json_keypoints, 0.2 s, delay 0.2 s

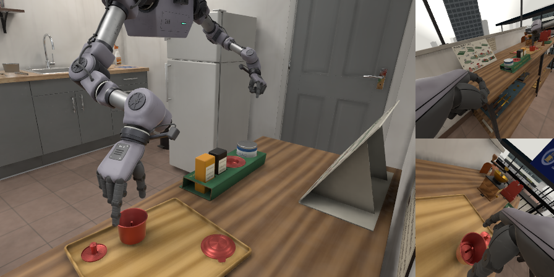R 376 -655 92, 0 1 -100, 8 -100 -1, 63, tips 15 -6 124, 25 99 126, 5 44 74, -11 40 66, -27 38 60. L 330 331 167, -13 -43 -89, -80 57 -16, 0, tips 33 -78 95, 26 -111 121, 5 -40 64, -11 -38 59, -27 -36 55. Base. Camera 754 -1034 435, -42 84 -34, 89 45 3
{"right": {"points": [376.2, -655.9, 212.4, 372.9, -614.0, 92.7, 379.2, -696.5, 92.2], "thumb": [15.0, -6.3, 124.3], "index": [25.3, 99.2, 126.1], "middle": [5.0, 43.5, 73.9], "ring": [-11.3, 40.4, 66.0], "little": [-27.0, 37.5, 59.6]}, "left": {"points": [345.4, 382.6, 274.1, 321.8, 336.7, 165.3, 337.9, 325.2, 168.5], "thumb": [32.6, -77.9, 94.6], "index": [26.5, -110.6, 121.3], "middle": [5.0, -40.1, 63.8], "ring": [-11.3, -37.8, 58.5], "little": [-26.8, -36.0, 54.7]}, "base": [0.0, 0.0, 0.000]}

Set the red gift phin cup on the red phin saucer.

{"right": {"points": [376.8, -654.8, 207.6, 373.5, -613.7, 87.6, 379.4, -695.9, 87.6], "thumb": [14.9, -5.6, 124.4], "index": [25.5, 99.1, 126.1], "middle": [5.0, 43.5, 74.0], "ring": [-11.4, 40.4, 66.1], "little": [-27.0, 37.5, 59.7]}, "left": {"points": [345.4, 382.7, 274.2, 321.9, 336.8, 165.4, 337.9, 325.3, 168.6], "thumb": [32.5, -78.1, 94.8], "index": [26.4, -110.6, 121.3], "middle": [5.0, -39.5, 63.8], "ring": [-11.1, -37.9, 58.4], "little": [-26.7, -36.6, 54.8]}}
